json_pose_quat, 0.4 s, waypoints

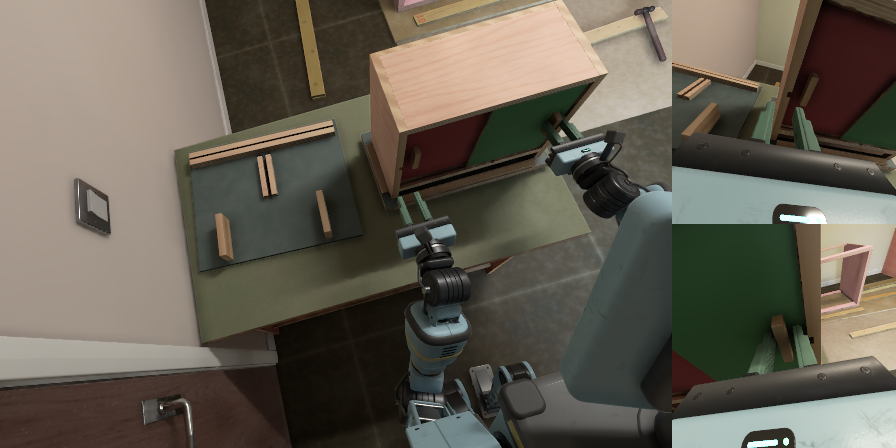R 625 -223 224, 97 0 -22, 0 -100 0, 26. L 540 146 230, 97 0 -22, 0 -100 1, 26. Base. Camera 252 311 1024, 34 0 -94, -26 -96 -9
{"right": {"position": [0.625, -0.223, 0.224], "rotation": [0.000, -0.782, -0.001, -0.623], "gripper": 0.026}, "left": {"position": [0.540, 0.146, 0.230], "rotation": [0.003, 0.782, 0.004, 0.623], "gripper": 0.026}, "base": [0.000, 0.000, 0.000]}

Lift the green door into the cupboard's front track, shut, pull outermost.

{"right": {"position": [0.597, -0.224, 0.226], "rotation": [0.001, -0.782, -0.001, -0.623]}}
